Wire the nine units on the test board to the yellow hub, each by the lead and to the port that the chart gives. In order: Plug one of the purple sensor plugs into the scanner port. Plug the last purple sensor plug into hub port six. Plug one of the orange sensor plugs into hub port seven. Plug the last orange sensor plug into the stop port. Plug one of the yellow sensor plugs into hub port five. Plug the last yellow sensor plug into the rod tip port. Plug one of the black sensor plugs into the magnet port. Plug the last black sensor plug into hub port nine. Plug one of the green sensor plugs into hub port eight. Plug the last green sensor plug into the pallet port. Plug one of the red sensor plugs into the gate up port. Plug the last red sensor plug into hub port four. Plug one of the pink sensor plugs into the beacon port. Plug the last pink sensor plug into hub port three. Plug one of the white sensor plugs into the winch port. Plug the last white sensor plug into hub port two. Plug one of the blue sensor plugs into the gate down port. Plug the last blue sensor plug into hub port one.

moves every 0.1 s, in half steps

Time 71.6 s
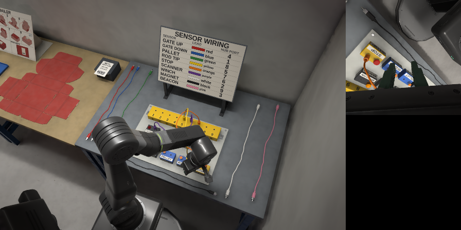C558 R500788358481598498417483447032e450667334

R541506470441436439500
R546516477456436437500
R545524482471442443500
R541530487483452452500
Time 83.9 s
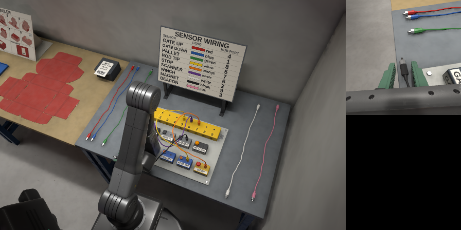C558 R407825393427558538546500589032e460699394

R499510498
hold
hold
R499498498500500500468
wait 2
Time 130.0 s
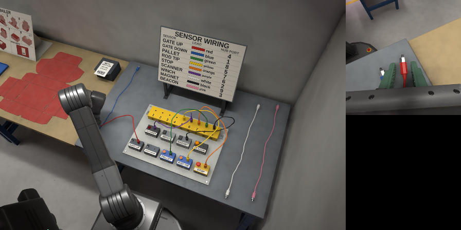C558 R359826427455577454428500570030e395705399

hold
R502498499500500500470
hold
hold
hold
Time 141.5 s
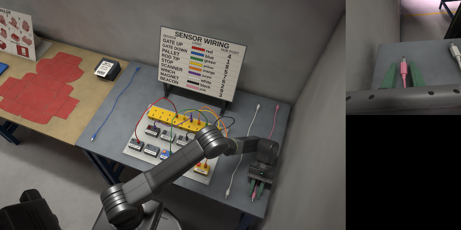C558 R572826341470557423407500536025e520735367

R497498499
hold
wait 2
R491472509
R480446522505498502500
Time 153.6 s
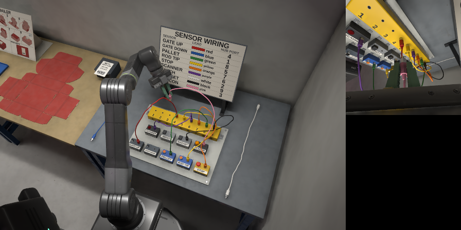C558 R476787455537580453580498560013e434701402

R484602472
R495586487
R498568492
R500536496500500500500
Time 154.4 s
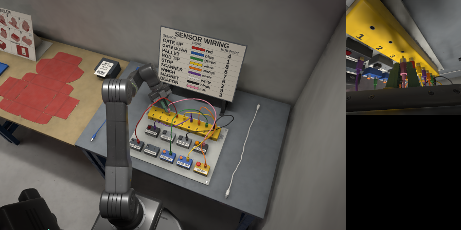C558 R474807451537579451580500561013e433707407

hold
R501500497
R503500496
hold
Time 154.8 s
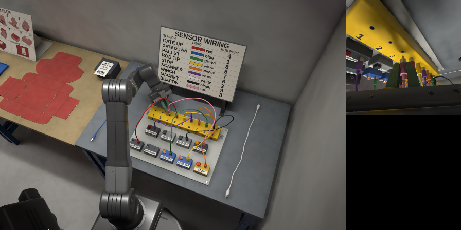C558 R474807451537579451580500561013e433707407

hold
hold
hold
R501504497
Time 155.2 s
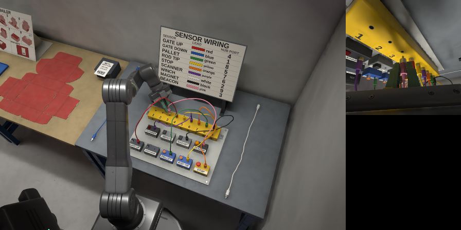C558 R474807451537579451580500561013e433707407

R501512497
R499516498
R499516498
R499516498
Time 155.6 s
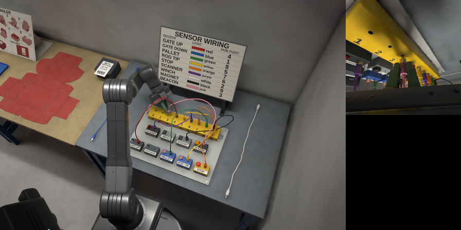C558 R474810451537579451580500561013e433709408

R501516497
R501520497
R503522496
hold
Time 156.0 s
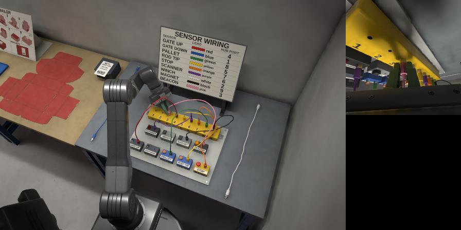C558 R474812451538578451580499561013e433711410

R501510497
R501504497
R501496497
hold
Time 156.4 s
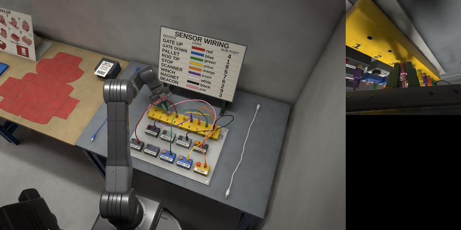C558 R474812451537579451580500561013e433710409

hold
R501496497500500500510
hold
hold
hold
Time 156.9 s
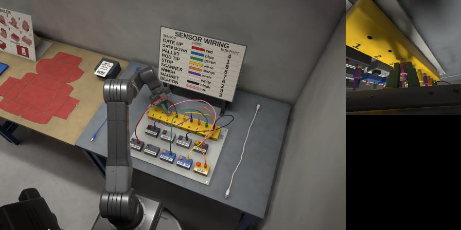C558 R474812451537579451580500561019e434710409

hold
hold
R498494501
R492472514
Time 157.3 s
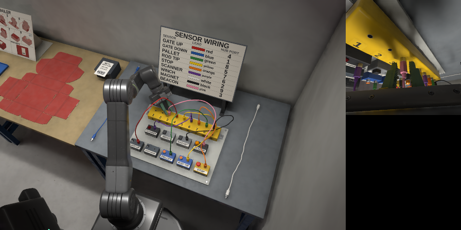C558 R474811451537579451580500561023e433710409

R483442528
R485410536501498502500
R499390535497494504500
R530384517494480510500
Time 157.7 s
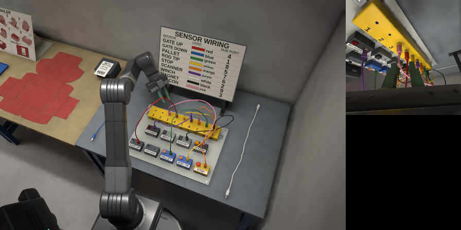C558 R472791459537579452577502563023e432706406

R563392495489466517500
R590412464484452525500
R602434445478440530500
R607452429471434534500
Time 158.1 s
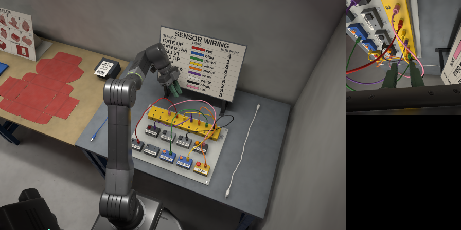C558 R492774451539581456546525585023e440696397

R604466419468432536503
R597482407464432543500
R590492398460434547504
R580504389457440554500
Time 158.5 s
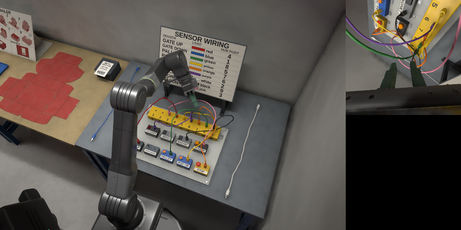C558 R510771434536581453497551586027e450689386

R569516386456446561500
R560528382459454566500
R555536380465462570500
R549544382473468575500
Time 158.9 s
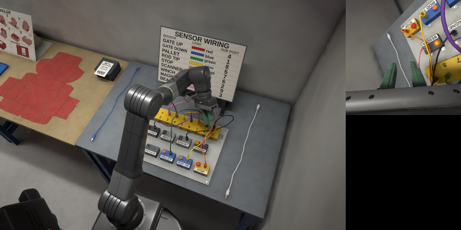C558 R525778406513578438438555556027e462689381

R545548383478474576500
R542552385486480570500
R540556386492484564500
R538558387498488554500
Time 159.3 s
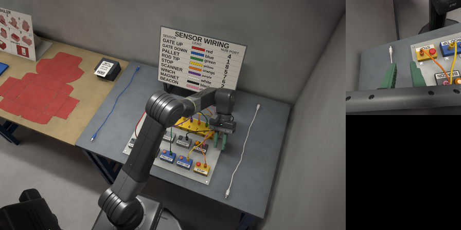C558 R534789382484571431411520541027e479696378

R536562391501492543500
R533566390501494531500
R530570394502496520500
R524572402500498509500
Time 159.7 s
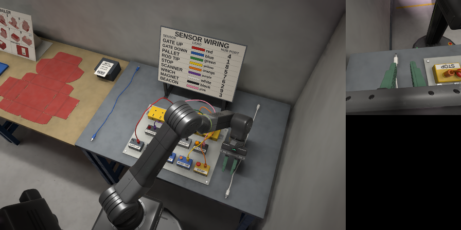C558 R542804359471567431408500539027e494703372

R515570416
R506558437
R500542459
R498522480
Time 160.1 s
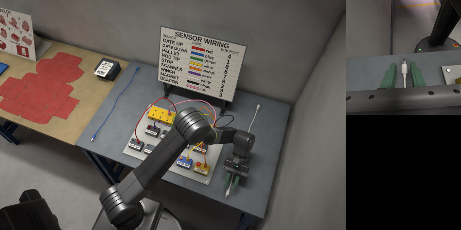C558 R543816347471567431408500538027e502708368

hold
R497500499
R497498499
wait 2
R496498500
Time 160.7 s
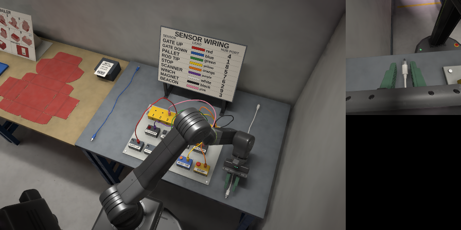C558 R543816347472567431408500538027e502708368

hold
hold
hold
R494512494500500500503
R494526490
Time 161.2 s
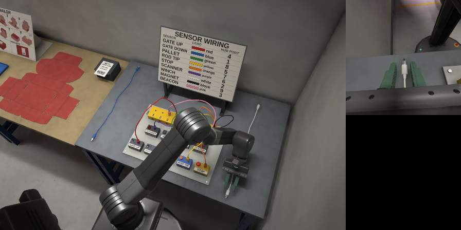C558 R543817347472567431408500538027e502709368

R493534488
R494534490
R494528494
R496518497
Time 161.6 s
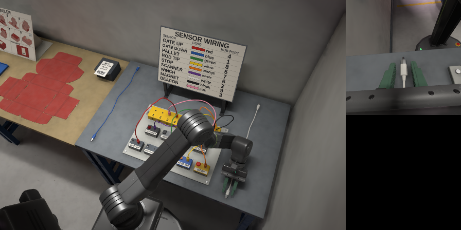C558 R542824345472567431408500538030e505713369

R498508501
hold
hold
R499498498502500499470
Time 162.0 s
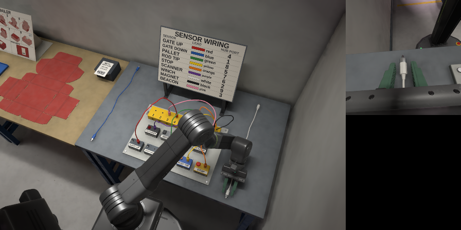C558 R542826345472567431408500538030e505713369

hold
hold
hold
hold
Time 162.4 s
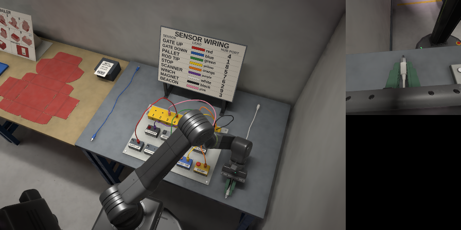C558 R542826345472567432408500538013e505713369

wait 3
R497466504
R500430512
R497396524501500497500
R494378535498500492500
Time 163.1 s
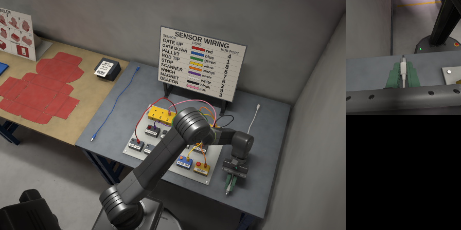C558 R542813348473568432407501538013e500705367

R488372548497500479500
R480378559497500463500
R468388570500500447500
R459396578505502435500
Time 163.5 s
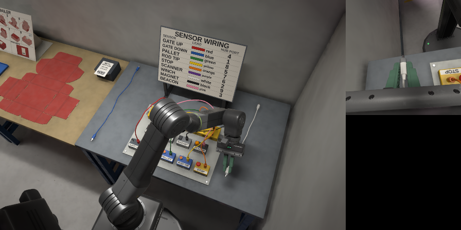C558 R539787360491572431411525538013e481689366

R449408585515506428500
R440420590525508426500
R431430593533512431500
R423438596538514440500
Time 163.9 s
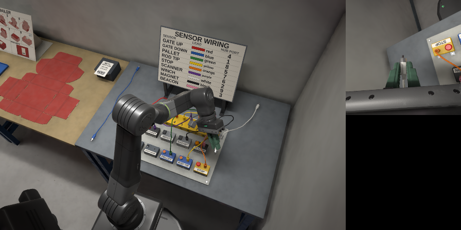C558 R528771377523577440432557547013e456675359

R416450597540518448500
R410458598543522453500
R405466596544528460500
R402474596546532463500
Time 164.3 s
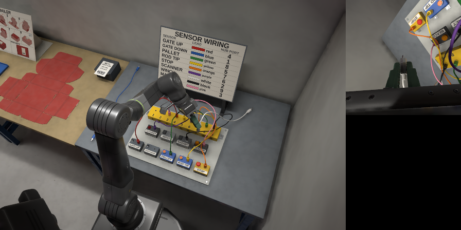C558 R508760400548578460468558575013e441670354

R399486595547538465500
R397496591550546466500
R402514579553554464500
R411536563553556464500
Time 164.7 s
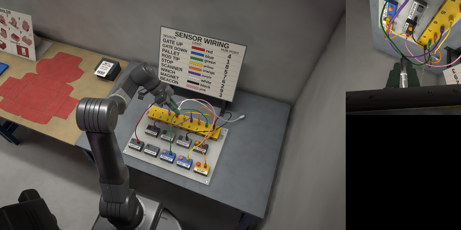C558 R486759419558576471509529595013e432671359

R432572533545548470500
R452606508535538476500
R476628490520522487500
R493634483
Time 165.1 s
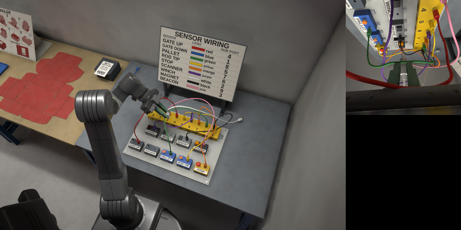C558 R475779423564572473538500592013e427677371

R502626483
R501612486
R500590491
R502568495
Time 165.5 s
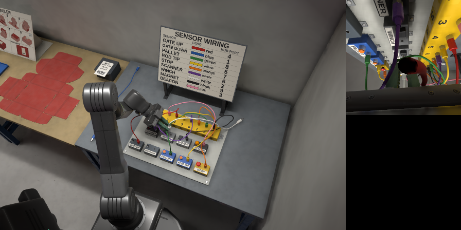C558 R475803421564572473538500592013e427686386

R501536497
R501512497
hold
hold
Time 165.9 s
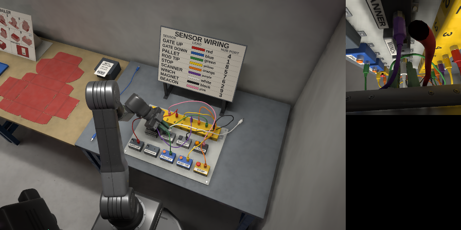C558 R475808421564572474538500592013e427688389

hold
hold
R501498497
hold
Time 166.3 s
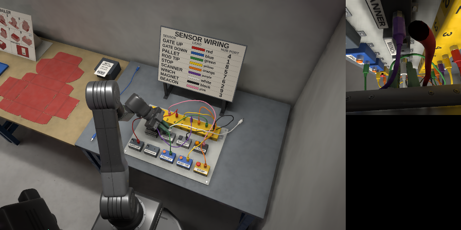C558 R475808421564572473538500592013e428688389

hold
hold
R502506499
R503512498500502500500
R502516499
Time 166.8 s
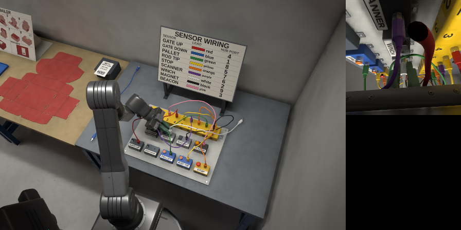C558 R476810421564572473539500592013e428689390

R501516497
R501516497
R501516497
R501518497
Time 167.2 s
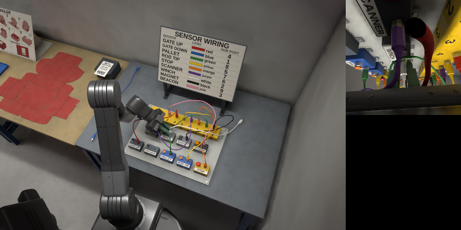C558 R476812421564572473539500592013e428691393

R501520497
R501516497501500502500
hold
R501502497
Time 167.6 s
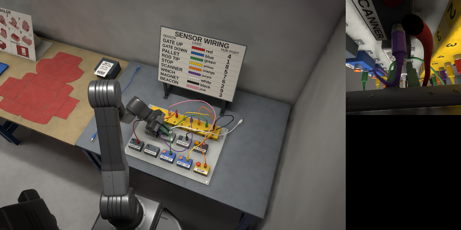C558 R476814421564572473539500592013e428692393

R501496497
R501494497
hold
hold
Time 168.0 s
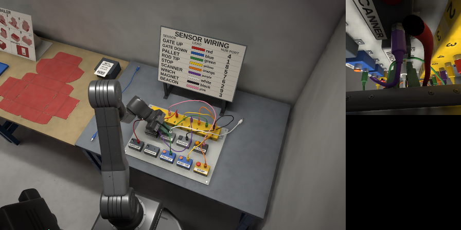C558 R476814421563573473539500592013e428692393

hold
hold
hold
R501498497500500500500
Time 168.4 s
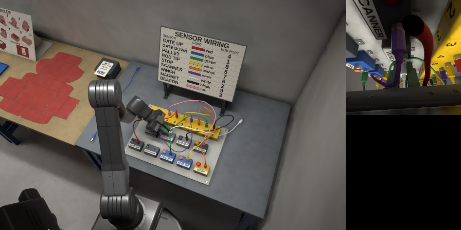C558 R476814421563573473539500592013e428691393

hold
hold
hold
R501498497500500500500
